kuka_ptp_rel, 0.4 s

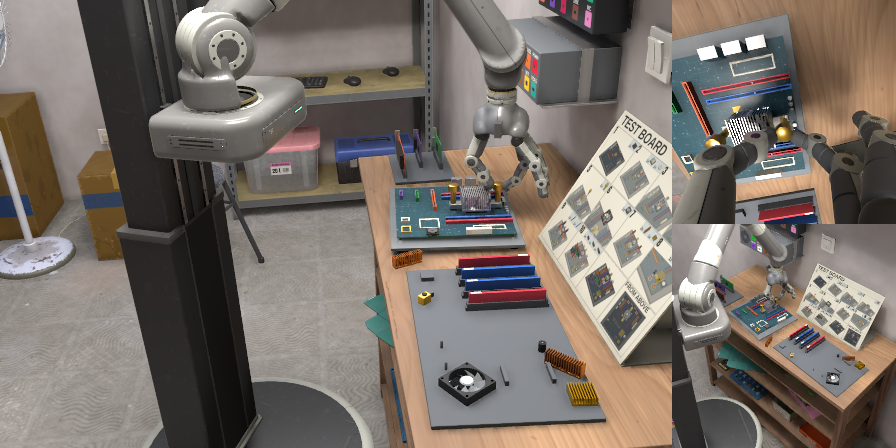R joints -49 49 -21 101 17 41 -2, 527 296 92, 0 0 -100, 100 5 0, 14, tips 0 -20 175, 30 95 176, 0 18 177, -30 94 176. Torso joints 879. Base. Camera 713 -1104 717, -33 83 -46, 94 34 -7

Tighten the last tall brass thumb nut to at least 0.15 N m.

GRIP(23.1)
SET_thumb({thumb_x 0.0, thumb_y -32.0, thumb_z 13.0})
SET_middle({middle_x 0.0, middle_y 43.1, middle_z 24.0})
